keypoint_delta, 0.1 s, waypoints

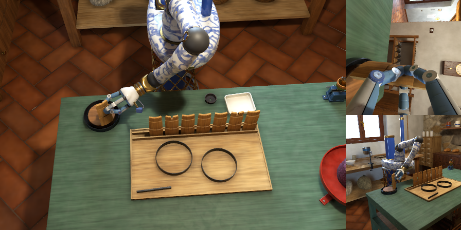R -278 1296 862, -83 21 -51, -42 -84 34, 4, tips 0 -5 146, 6 4 146, -16 10 146. Base. Camera 1442, 0 84 54, 100 0 0

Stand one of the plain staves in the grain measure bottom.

R500502530532506464523495463t500517489i478487483m523486485 B500501500
